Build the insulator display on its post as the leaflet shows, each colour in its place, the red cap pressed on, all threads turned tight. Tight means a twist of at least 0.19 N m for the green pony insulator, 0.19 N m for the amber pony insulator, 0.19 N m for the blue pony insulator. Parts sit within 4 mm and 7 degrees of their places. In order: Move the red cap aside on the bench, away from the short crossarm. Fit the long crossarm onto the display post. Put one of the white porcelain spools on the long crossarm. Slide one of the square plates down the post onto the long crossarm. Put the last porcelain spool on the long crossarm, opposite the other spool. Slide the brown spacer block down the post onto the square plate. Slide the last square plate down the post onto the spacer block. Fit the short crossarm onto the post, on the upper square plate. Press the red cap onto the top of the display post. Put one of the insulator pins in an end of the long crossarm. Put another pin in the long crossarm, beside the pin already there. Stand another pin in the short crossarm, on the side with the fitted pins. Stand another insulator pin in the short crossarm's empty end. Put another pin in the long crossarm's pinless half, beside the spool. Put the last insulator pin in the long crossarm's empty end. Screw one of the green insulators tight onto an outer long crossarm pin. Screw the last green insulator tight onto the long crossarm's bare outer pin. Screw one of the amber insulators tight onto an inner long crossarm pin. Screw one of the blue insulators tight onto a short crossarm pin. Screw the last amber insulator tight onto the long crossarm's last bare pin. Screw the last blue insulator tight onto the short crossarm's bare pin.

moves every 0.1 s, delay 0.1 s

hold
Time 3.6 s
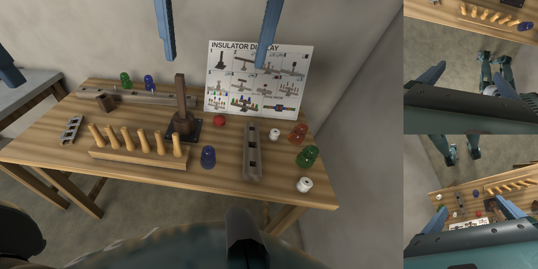C546 R505525310500600499402500518110e571483278 L421532308500600501598500482110e381493246 E510546

E492495
E474485
E457476
E456475
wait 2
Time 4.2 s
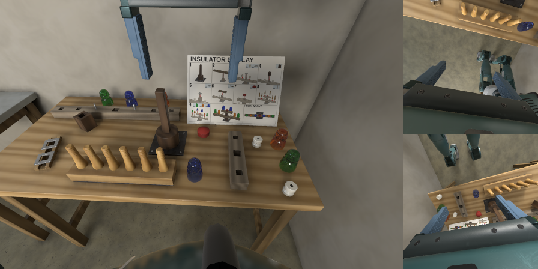C542 R494527309500600499400500505110e564485286 L412534296500600501600500496110e380494230 E503542

hold
hold
hold
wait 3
L499501500500499499500
L496503501501496498500
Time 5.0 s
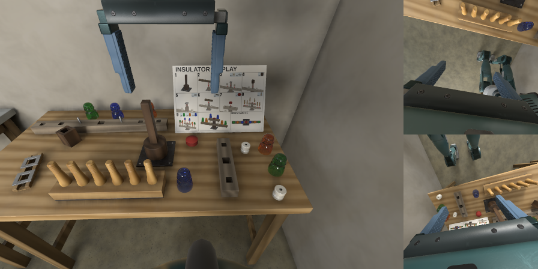C540 R490528309500600499400500500110e561485289 L408534291500600501600500501110e380495223 E500540

L493505501501492497500
L491507502501489495500
L490510503502487494500e489519497
L489514504502485492500e486525498
L489518506501483491500e485528499
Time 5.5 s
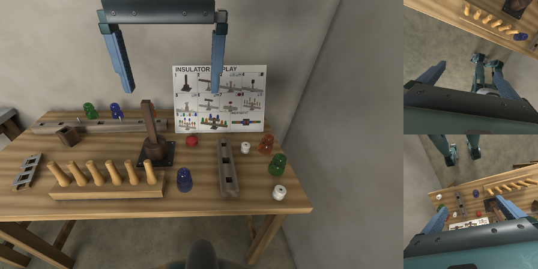C540 R490528309500600499400500500110e561485289 L404538292508600504598491518110e377500222 E500540

L490521508500481490500e486529500
L493524510499479489500e486532503
L496527512498479488500e486536507
L500530515496479488500e487537512
L506532518495480488500e488540516
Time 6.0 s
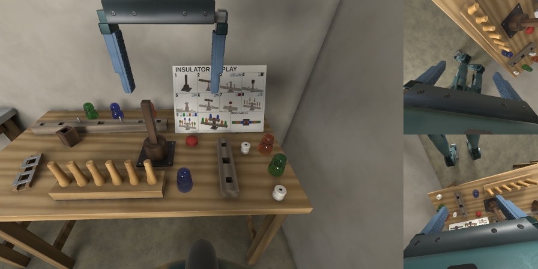C540 R490528309500600499400500500110e561485289 L401550297526596508582474551110e369517222 E500540

L513532521493481488500e490540523
L519531524492482489500e493536529
L525530525490483491500e496531533
L532528526489485493500e500529537
Re500499501 L537525526489486494500e503523541
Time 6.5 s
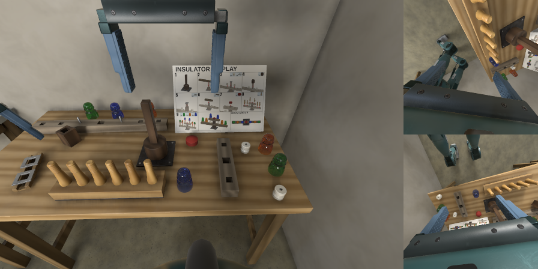C540 R490527309500600499400500500110e561485289 L410566309541591505555470578110e365536235 E500540

Re500501501 L540522525488487496500e506516543
L542517524488488500500e508508545
L542516522489489503500e512503546
L540514519490490506500e514497544
L537512516491490508500e516491542
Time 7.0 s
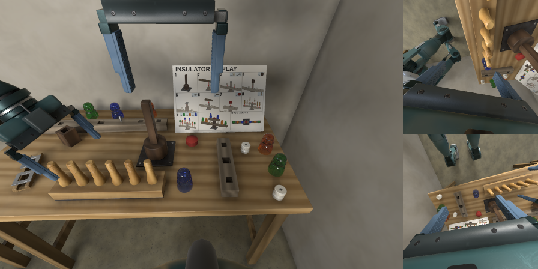C540 R490528309500600499400500500110e561486289 L431576321542590496537487592110e369543258 E500540

L533510515493490510500e518487539
Re501498501 L529508513495489511500e519483534
L524507512497489512500e519478529
L518506511499490513500e519477525
L513504510500491513500e519478522
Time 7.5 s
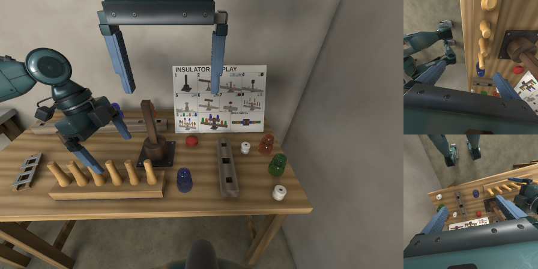C540 R490527309500600499400500500110e561485289 L446581328525597493519502598110e378535278 E500540

L510503509501491512500e518478518
L506503509502491511500e516479514
L503501508502492510500e515480511
L501500506502494508500e512484508
L500500505502495507500e508490505
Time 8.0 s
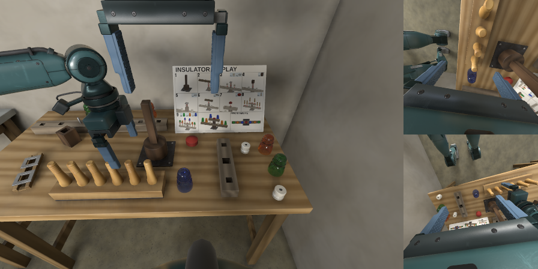C540 R490528309500600499400500500110e561486289 L450583333506600497504502600110e387525287 E500540

L500500504502496505500e506491503
hold
hold
hold
R507513504499504501496 L493490495500510500500
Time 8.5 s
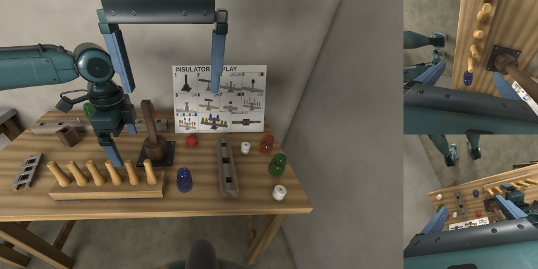C540 R490528309500600499400500500110e561486289 L450582334500600500499500600110e391521288 E500540

R516528508498508502490 L486477489500521500500
R525544512496512504500e533516510 L478464483501532500500
R530552514495514505493e537520510 L473457479500539500500
R533557515495515504500e538525510 L470452476500543500500
R533558516494516504494e536529509 L470451475500545500500
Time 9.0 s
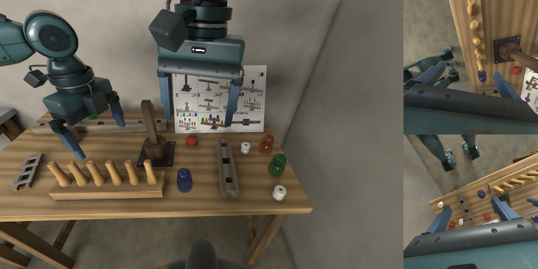C540 R501547314494600494402495518093e573492293 L440567327500600500546500589110e384519280 E500540

R533558516494516504500e533530507 L470451475500545500500
R533558516494516503494e531530505 L471453477500544500500
R533558516494516503500e528531504 L476461481499537500500
R533558517493516503493e525532503 L481471485499527501500
R533557517493515503500e522533502 L490484492499515501500
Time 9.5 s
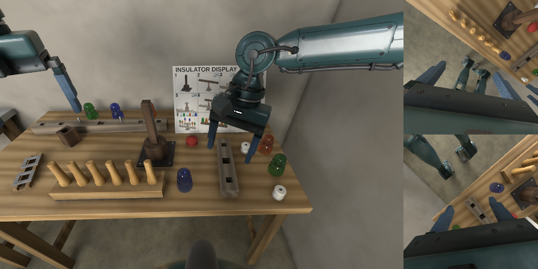C540 R518577322485598486412493546077e590507296 L426544315501600500593499536110e376517267 E500540

R533557517493515502494e520533501 L497494497
R532557516493515502500e516532501
R531556516493515502496
R527547513494513501500
R521536510495509500500
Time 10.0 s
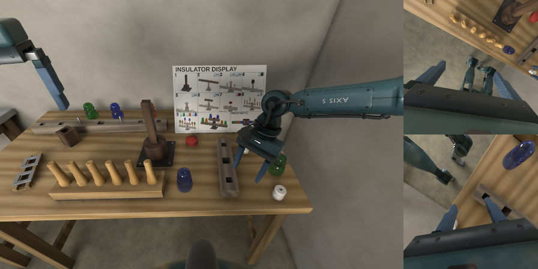C540 R534607330476595478428498569064e599525297 L425541314500600500596500527110e376517266 E500540

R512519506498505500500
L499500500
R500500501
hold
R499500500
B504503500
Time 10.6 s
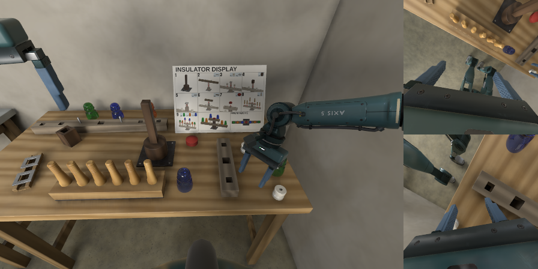C540 R539614333475594477432500574064e601531297 L425541314500600500596500528110e376517266 E500540

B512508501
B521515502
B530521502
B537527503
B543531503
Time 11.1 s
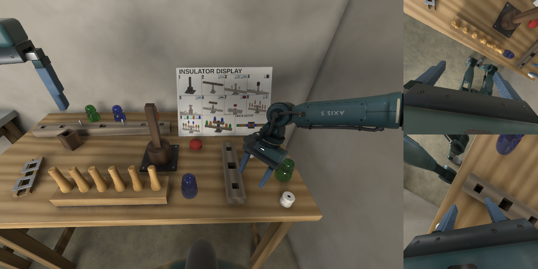C540 R538614333475594477432500574064e601531298 L425541314500600500596500528110e375517266 E500540

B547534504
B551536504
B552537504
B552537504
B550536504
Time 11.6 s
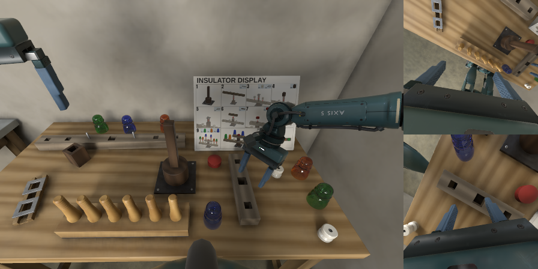C540 R538614332475594477432500574064e601531297 L425541314500600500596500528110e376517266 E500540

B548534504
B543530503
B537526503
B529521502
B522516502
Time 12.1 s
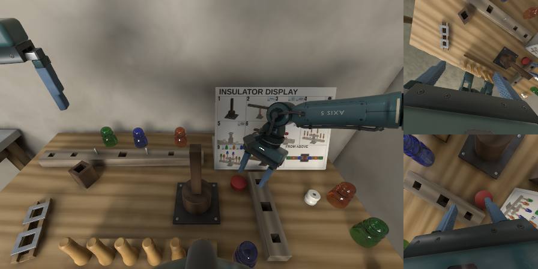C541 R538614332475594477432500573064e601531297 L425541314500600500596500528110e376517265 E500540

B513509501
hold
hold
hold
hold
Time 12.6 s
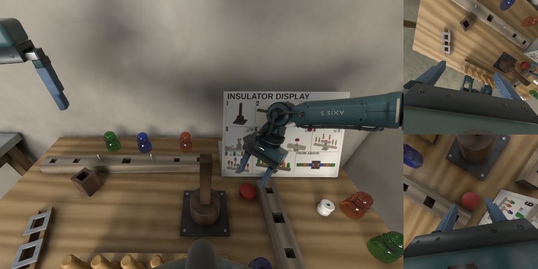C540 R538614332475594477432500573064e601531298 L425541314500600500596500528110e375517266 E500540

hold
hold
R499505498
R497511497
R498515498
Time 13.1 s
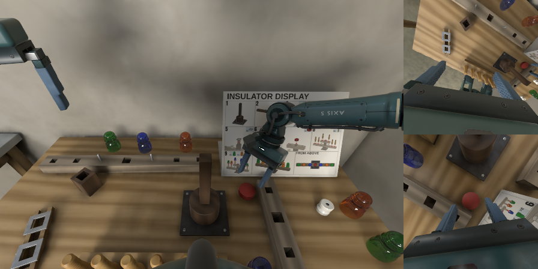C540 R538614332475594477432500574064e601531298 L425541314500600500596500528110e376517266 E500540

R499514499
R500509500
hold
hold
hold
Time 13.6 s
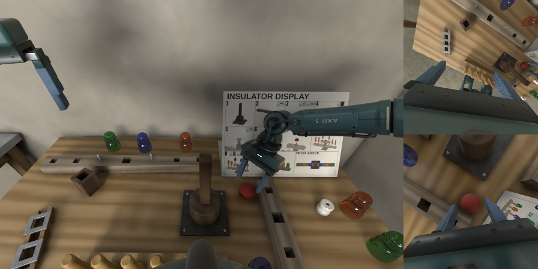C540 R538620332475594477432500574064e600534298 L425541314500600500596500528110e376517266 E500540

R501513498
R502526497500499500500
R502529497
R502524499
R503516500500500500460
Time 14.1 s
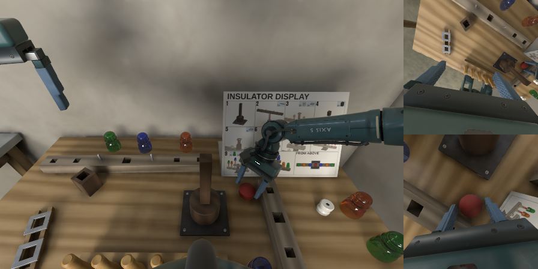C540 R538628331475594477432500573064e599538299 L425541314500600500596500528110e376517266 E500540

R503510500500500500460
R502510500501500501460
R500510501501500502460
R500509500501500502490
R500510500501499502490
R500509500501499502490
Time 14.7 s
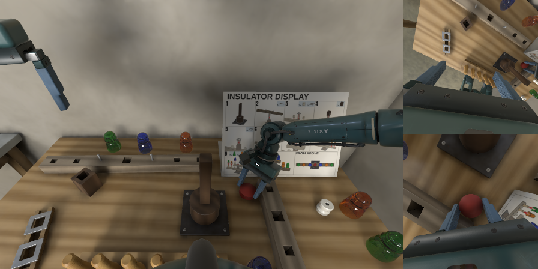C540 R538629331476594476432502573053e598539300 L425541314500600500596500528110e376517266 E500540

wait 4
R500509500501500502511
hold
hold
hold
R502504497
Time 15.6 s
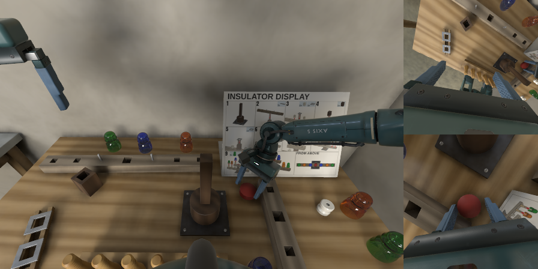C540 R538628332476594476432501574063e598539300 L425541314500600500596500528110e376517266 E500540

R502494498
R500483500e504488497
R498473502
R498477502
hold
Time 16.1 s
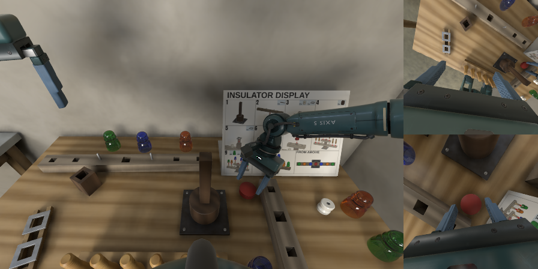C540 R538620332475594477432500573064e599534299 L425540314500600500596500528110e376516266 E500540

hold
hold
R500500500
R501495499
R503487498
R503489498
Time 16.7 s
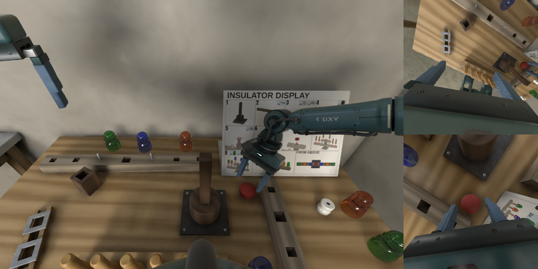C540 R538618331475594477432500573064e600533298 L425540314500600500596500528110e376516266 E500540

R501504499
R500513500
hold
hold
hold
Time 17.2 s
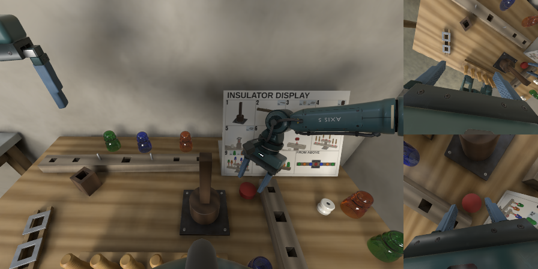C540 R538619331475594476432500573064e601533298 L425540314500600500596500528110e376516266 E500540

hold
R500513500
R500525500
R501529499
R500522500
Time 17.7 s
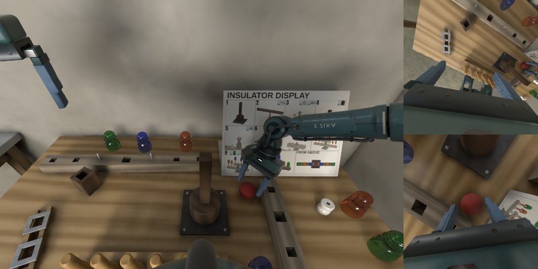C540 R538625331475594476432500573064e600536299 L425540314500600500596500528110e376516266 E500540

R501513500
R501509500501500500460
R501509500501500500460
R500508501501499501460
R500508499500499502490
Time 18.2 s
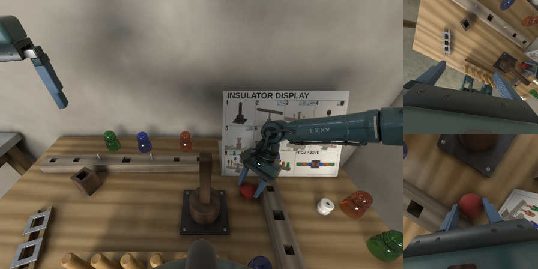C540 R539628332476594476432501574053e598538300 L425540314500600500596500528110e376517266 E500540

R500508500501500502490
R500508500501500501490
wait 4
R500508500501499502511
hold
hold
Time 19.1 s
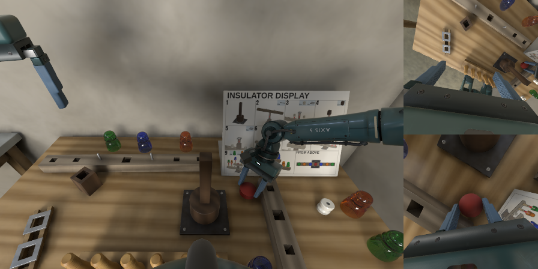C540 R538627332476594477432500573057e599538300 L425540314500600500596500528110e376517266 E500540

R502509497500500501500
R501503497
R501493497e505494497
R501482498e507487495
R500473500
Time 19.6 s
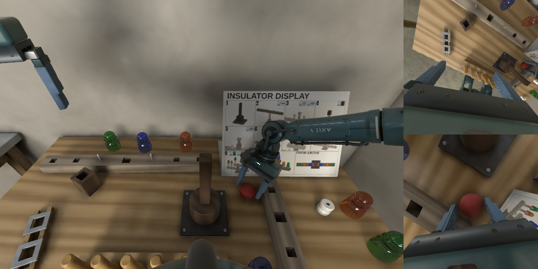C540 R538627331476594476432501573064e599539299 L425542314500600500596500528110e376518266 E500540

R500479500
R499488501
hold
hold
R500492500
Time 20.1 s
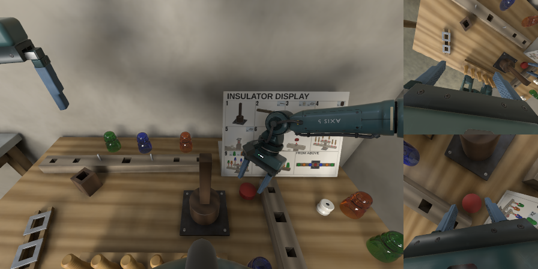C540 R538619331475594477432500573064e601534298 L425541314500600500596500528110e376517266 E500540

R501487500
R501496501
R500510500
R500512500
hold
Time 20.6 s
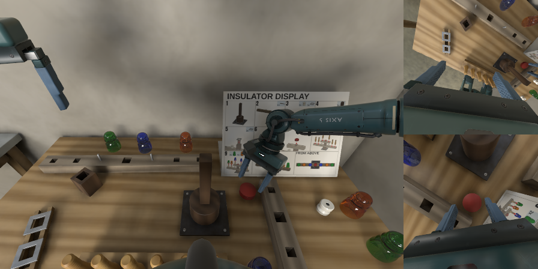C540 R539619331475594477432500573064e601533297 L425541314500600500596500528110e376517266 E500540

hold
hold
R499513500
R499525500
R500529500
R500522500
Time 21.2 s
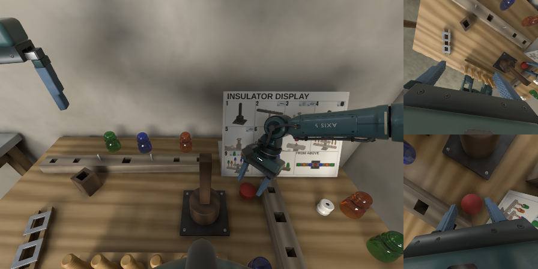C540 R538624331475594477432500573064e600537299 L425541314500600500596500528110e376517266 E500540

R500513500
R500509499500500500460
R500509499500500500460
R500508500501500501460
R500508501501500502460
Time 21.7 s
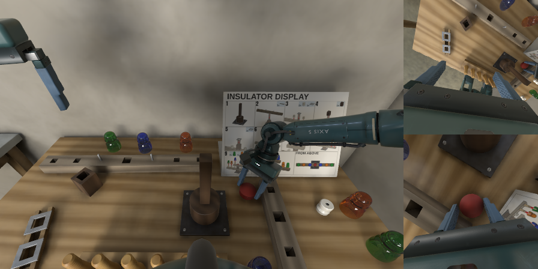C540 R539629331477594476432502573053e598539300 L425541314500600500596500528110e376517266 E500540

R500508501501500502490
R500508501501500502490
R500508501501500502490
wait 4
R500508501501499502511
Re501502500
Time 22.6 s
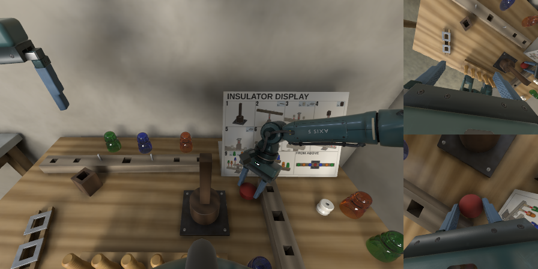C540 R539628331476594476432502573053e598539300 L425541314500600500596500528110e376517266 E500540

hold
R503508497501500501500
R503503497
R503492497
R501481499
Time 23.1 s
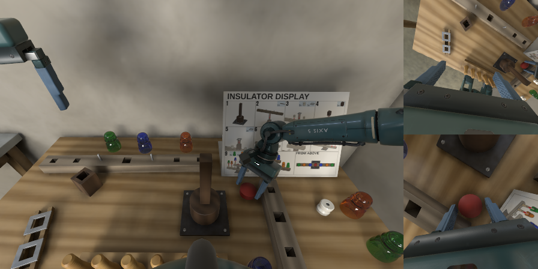C540 R538628331477594476432502573064e598539300 L425541314500600500596500528110e376517266 E500540

R500473500
R500479500
R500490500
hold
R500500500
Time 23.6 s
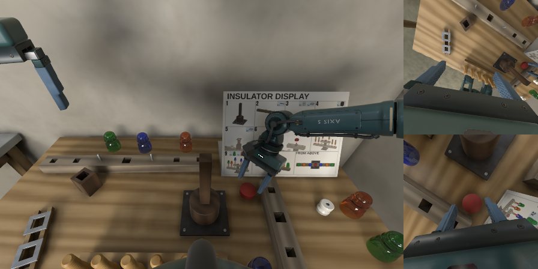C540 R539619331475594477432500573064e601534298 L425541314500600500596500528110e376517266 E500540

hold
R500496500
R501488500
hold
R500504500
R500513500e496503503
hold
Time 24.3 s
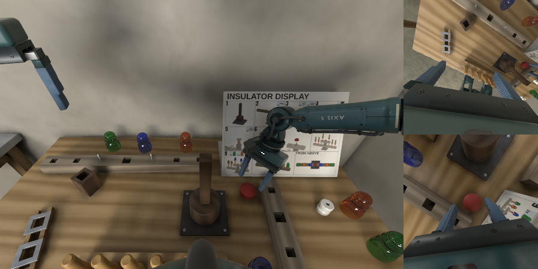C540 R539617331475594477432500573064e601533297 L425541314500600500596500528110e376517266 E500540

hold
R500500500
hold
R500508500
R500520500
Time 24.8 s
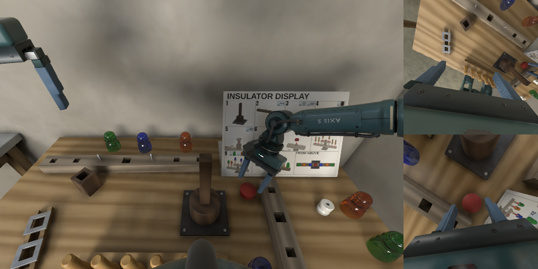C540 R539619331475594477432500573064e600533298 L425541314500600500596500528110e376517266 E500540

R501527500
R501525500
R500517500
R500510500
R500509500500500501460
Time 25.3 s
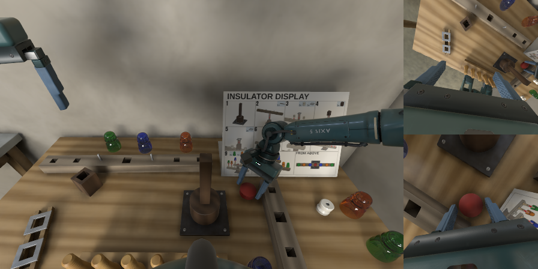C540 R539628332476594476432501573064e599539300 L425541314500600500596500528110e376517266 E500540

R500509500500500501460
R500508500501500502460
R500508500501500502460
R500508499501500502490
R500508500501500502490
R500508500501500502490
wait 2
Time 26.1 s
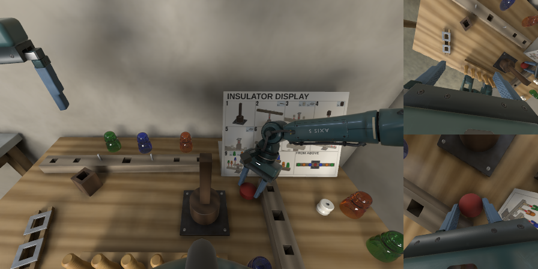C540 R539628332476594476432502573053e598539300 L425541314500600500596500528110e376517266 E500540

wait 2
R500497500
R501484499
R504467496
R510458490e517475486
R523463479e527475476
R535474468499500499500
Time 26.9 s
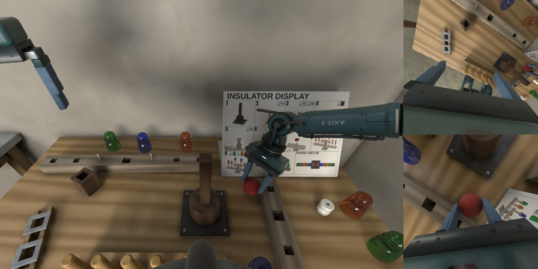C540 R541617329475594477432500573053e603533296 L425541314500600500596500528110e376517266 E500540

R540485463e540497459
R537491465e537507458
R532497470
R528500474
R531508472
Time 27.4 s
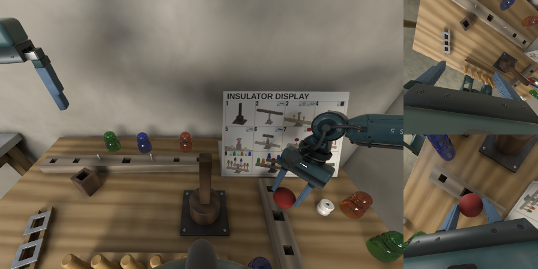C540 R559609313475594477432500573053e622531276 L425541314500600500596500528110e376517266 E500540

R536515467499500500500e523518456
R538523465e520521454
R534528468499500499500e515519461
R523529478e507513478
R512525489e501507493
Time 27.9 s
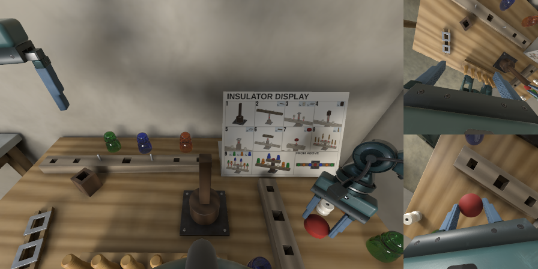C540 R576618297475594476432501573053e632539255 L425541314500600500596500528110e375517266 E500540

R505515497e499503500
hold
R500501500
hold
hold
